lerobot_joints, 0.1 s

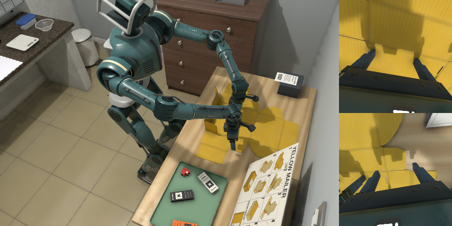R joints 94 19 -118 63 105 -60 31, 600 -132 51, 12 8 -99, 16 -99 -6, 90. L joints 82 9 -102 59 89 -74 53, 557 52 15, 2 1 -100, 3 -100 -1, 105. Torso joints 377. Base. Camera 727 -926 1153, -34 57 -75, 90 43 -8
{"right_j1.pos": 93.9, "right_j2.pos": 19.2, "right_j3.pos": -118.1, "right_j4.pos": 63.4, "right_j5.pos": 105.2, "right_j6.pos": -59.7, "right_j7.pos": 31.5, "right_grip.pos": 81, "left_j1.pos": 81.9, "left_j2.pos": 9.3, "left_j3.pos": -102.4, "left_j4.pos": 59.1, "left_j5.pos": 88.7, "left_j6.pos": -73.9, "left_j7.pos": 52.7, "left_grip.pos": 95, "t1.pos": 376.9, "forward.pos": 0.0, "left.pos": 0.0, "turn_left.pos": 0.0}

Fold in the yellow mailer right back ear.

{"right_j1.pos": 91.7, "right_j2.pos": 15.6, "right_j3.pos": -120.2, "right_j4.pos": 56.2, "right_j5.pos": 108.3, "right_j6.pos": -57.5, "right_j7.pos": 34.6, "right_grip.pos": 81, "left_j1.pos": 81.4, "left_j2.pos": 7.7, "left_j3.pos": -103.9, "left_j4.pos": 57.8, "left_j5.pos": 88.3, "left_j6.pos": -75.5, "left_j7.pos": 52.2, "left_grip.pos": 95, "t1.pos": 371.6, "forward.pos": 0.1, "left.pos": 0.0, "turn_left.pos": 0.0}
